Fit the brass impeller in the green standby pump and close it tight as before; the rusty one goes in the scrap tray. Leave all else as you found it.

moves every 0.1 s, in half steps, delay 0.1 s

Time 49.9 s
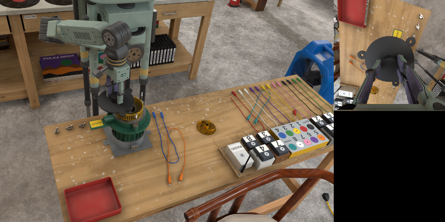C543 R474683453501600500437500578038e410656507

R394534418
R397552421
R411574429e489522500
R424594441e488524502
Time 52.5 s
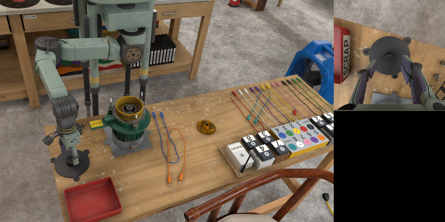C543 R438733426500600500437500578065e402678508

R528380522500492500540
R542388531502492499539e513448506
R555396543502490499500e513452506
R569414553502490499500e512458508
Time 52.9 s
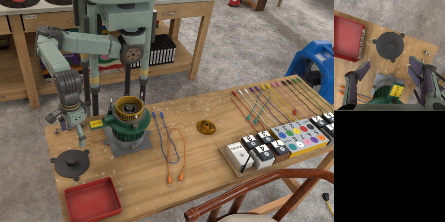C543 R445706431500600500432500573103e405664510

R579426560500492500500e514458508
R588440569500492500500
R592454572502492499500e513472501
R597464574502492499500e513486489
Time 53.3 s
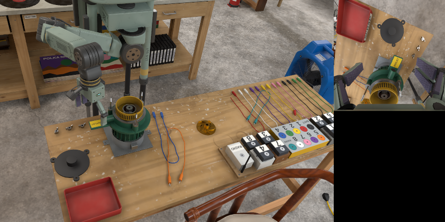C543 R462691444500600499428500569120e407656512

R599472576502492499500e516498475
R599480576502490499500e518500468
R594494573504490499500e521500466
R567528553e510510475
